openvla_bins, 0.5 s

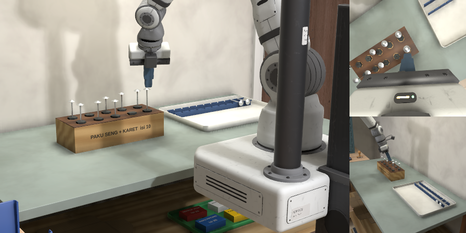R -76 -98 1674, -6 79 61, 99 -5 15, 0. Base. Camera 506, 0 -97 -26

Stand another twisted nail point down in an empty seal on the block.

125 125 145 63 130 118 1 128 128 128
